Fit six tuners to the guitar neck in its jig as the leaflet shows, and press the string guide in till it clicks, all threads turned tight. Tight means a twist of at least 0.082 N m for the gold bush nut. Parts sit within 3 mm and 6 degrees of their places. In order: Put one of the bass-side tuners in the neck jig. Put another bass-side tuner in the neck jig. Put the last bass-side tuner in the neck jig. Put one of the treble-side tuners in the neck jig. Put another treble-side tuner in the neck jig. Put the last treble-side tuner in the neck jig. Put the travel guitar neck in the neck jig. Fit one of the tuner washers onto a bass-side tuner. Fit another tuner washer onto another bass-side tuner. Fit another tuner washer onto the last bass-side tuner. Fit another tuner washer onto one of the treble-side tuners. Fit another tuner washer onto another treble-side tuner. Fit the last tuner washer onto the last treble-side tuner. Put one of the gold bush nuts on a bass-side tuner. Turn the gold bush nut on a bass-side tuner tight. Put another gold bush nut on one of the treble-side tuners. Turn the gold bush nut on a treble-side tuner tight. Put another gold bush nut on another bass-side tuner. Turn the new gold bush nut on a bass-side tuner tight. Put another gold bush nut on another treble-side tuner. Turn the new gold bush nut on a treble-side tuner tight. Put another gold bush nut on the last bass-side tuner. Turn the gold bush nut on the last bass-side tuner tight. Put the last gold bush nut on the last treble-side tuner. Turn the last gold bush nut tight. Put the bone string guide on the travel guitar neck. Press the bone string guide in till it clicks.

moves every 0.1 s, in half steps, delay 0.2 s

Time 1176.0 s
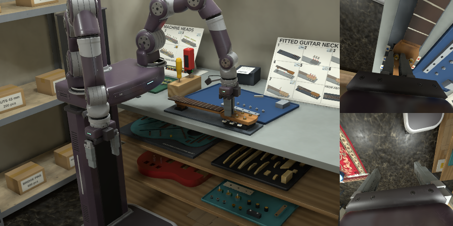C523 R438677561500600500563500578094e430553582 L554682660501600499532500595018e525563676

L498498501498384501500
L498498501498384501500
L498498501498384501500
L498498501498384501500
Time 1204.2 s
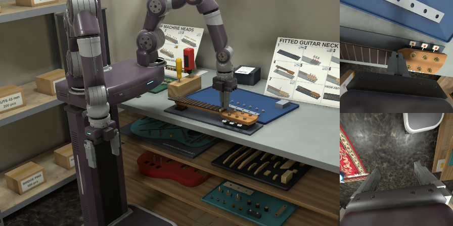C523 R438677561500600500563500578094e431553582 L551680674500600500577500436004e523559685

L498502501
L498502501
hold
hold
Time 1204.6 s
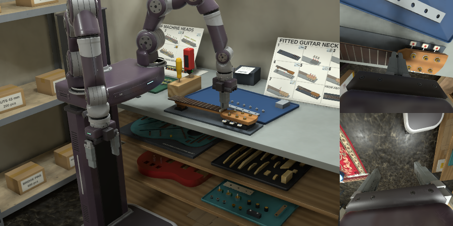C523 R438677561500600500563500578094e431553582 L551680674500600500577500436004e524559684

L498498501500500500510
hold
hold
hold
hold
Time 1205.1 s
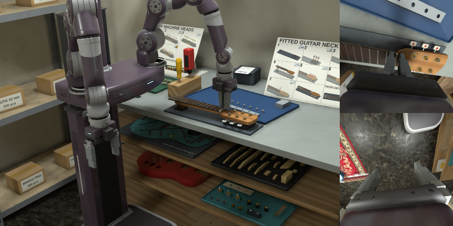C523 R438677561500600500563500578094e431553582 L550680674500600501577501436014e524559684

L497492499
L494486494
L488488488
L485494486
L490498492
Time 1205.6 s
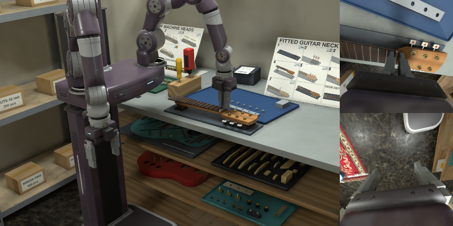C523 R438677561500600500563500578094e431553582 L549679673500600501577501436014e522558684

L496500498
L498500501500500500500
L498498501501500497485
hold
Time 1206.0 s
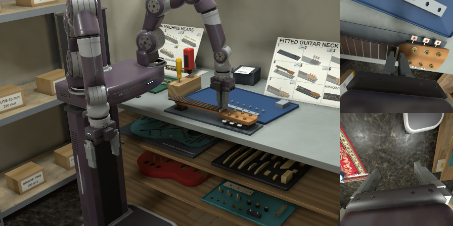C523 R438677561500600500563500578094e431553582 L548679672500600501577501436014e521558683

L498498501500502500500
L501500502
hold
L498504501
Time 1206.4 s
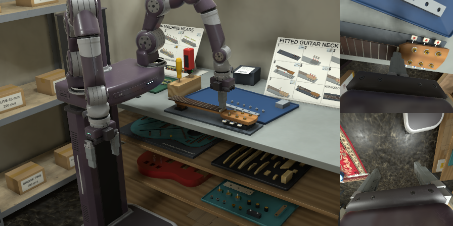C523 R438677561500600500563500578094e431553582 L548678672500600501576500435000e521558683

L498508501
L498510501
L501508502
L499512503
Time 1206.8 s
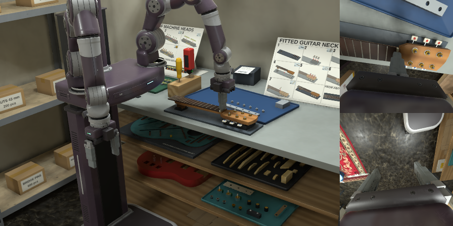C523 R438677561500600500563500578094e431553582 L548680672500600501576500435000e522558682

L499516503
L499516503
hold
hold
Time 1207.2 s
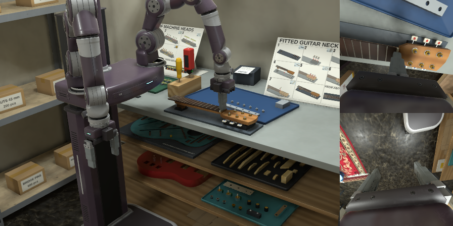C523 R437677561500600500563500578094e431553582 L548680672501600501576500435000e522559682

L499504503
L499494503500498500514
L499492503
L498494501500500500500
hold
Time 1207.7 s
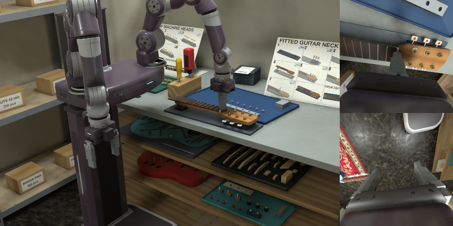C523 R438677561500600500563500578094e431553582 L548679672501600501577500436014e521558683

hold
L499504503
L499508503
L498506501
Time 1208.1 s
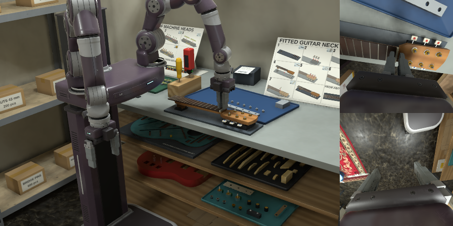C523 R438677561500600500563500578094e431553582 L548679672500600501577500436014e522558683

hold
hold
L499498503500500500486
hold
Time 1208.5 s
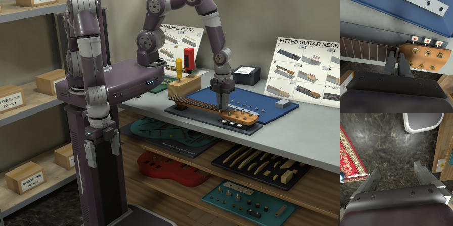C523 R438677561500600500563500578094e430553582 L548680672500600501577500436014e522559682

hold
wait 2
L498498501
hold
L498496501
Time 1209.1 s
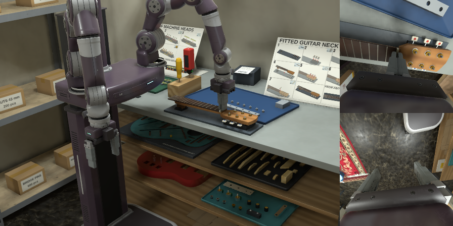C523 R438677561500600500563500578094e430553582 L548680672500600501577500436004e522559682

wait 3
L498498501
hold
L498500501500500500511
hold
hold
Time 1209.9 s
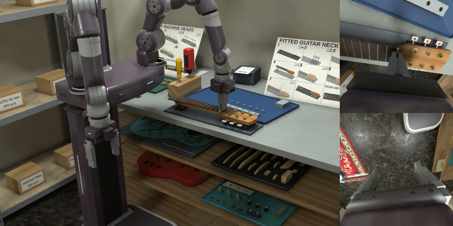C523 R438677561500600500563500578094e430553582 L548680672500600501577500436008e522559682

hold
L499494503
L499472503
L498448501
L498432501
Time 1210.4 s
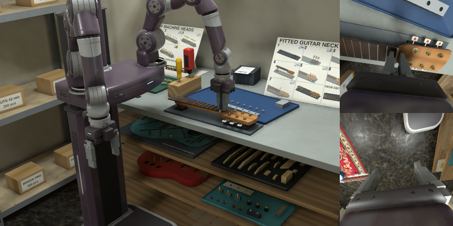C523 R438677561500600500563500578094e431553582 L548680672500600501577501436015e521557683

L498424501
L498424501
L498430501
L499446503
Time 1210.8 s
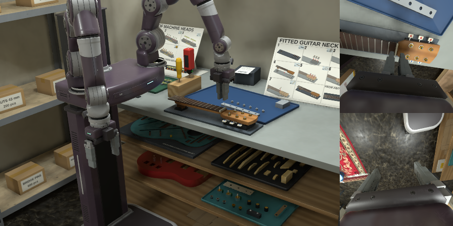C523 R438677561500600500563500578094e431553582 L548665672501600501577500436015e512547687

L499462503
L498480501
hold
hold
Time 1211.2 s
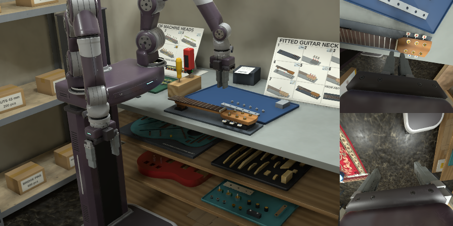C523 R438677561500600500563500578094e431553582 L548654672501600501577500436015e507543689

hold
hold
hold
hold
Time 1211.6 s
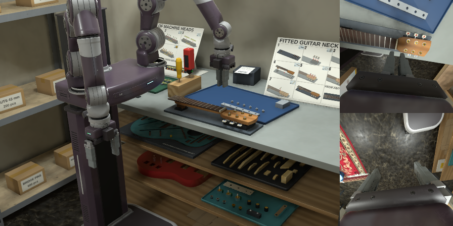C523 R438677561500600500563500578094e431553582 L548654672500600501577500436015e507543689

hold
hold
hold
hold
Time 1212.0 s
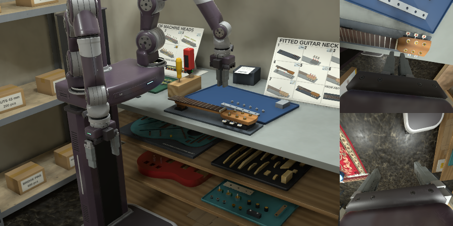C523 R438677561500600500563500578094e431553582 L548654672500600501577500436015e507543689

hold
hold
hold
hold
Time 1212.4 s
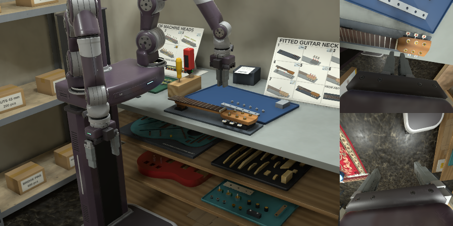C523 R438677561500600500563500578094e431553582 L548654672500600501577500436015e507543689

done
